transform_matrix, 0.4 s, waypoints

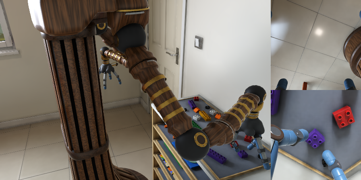R 548 -469 56, 0 1 -100, 98 -22 0, 45, tips 0 -32 179, 146 0 157, 0 32 179, -146 0 157. L 251 730 16, 0 0 -100, 86 -50 0, 195, tips 0 110 179, 110 0 179, 0 -110 179, -110 0 179. Base. Camera -238 -1031 767, 36 83 -42, 91 -41 -4
right matrix: 0.219 0.976 -0.003 0.548 0.976 -0.219 0.005 -0.469 0.004 -0.004 -1.000 0.056; gripper: 0.045; thumb: 0.000 -0.032 0.179; index: 0.146 0.000 0.157; middle: 0.000 0.032 0.179; ring: -0.146 0.000 0.157
left matrix: 0.505 0.863 -0.005 0.251 0.863 -0.505 -0.003 0.730 -0.005 -0.002 -1.000 0.016; gripper: 0.195; thumb: 0.000 0.110 0.179; index: 0.110 0.000 0.179; middle: 0.000 -0.110 0.179; ring: -0.110 0.000 0.179
base: 0.000 0.000 0.000

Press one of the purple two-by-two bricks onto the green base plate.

right matrix: 0.221 0.975 0.002 0.548 0.975 -0.221 0.000 -0.471 0.000 0.002 -1.000 0.053; middle: 0.000 0.033 0.179
left matrix: 0.507 0.862 -0.001 0.251 0.862 -0.507 -0.006 0.730 -0.006 0.003 -1.000 0.015
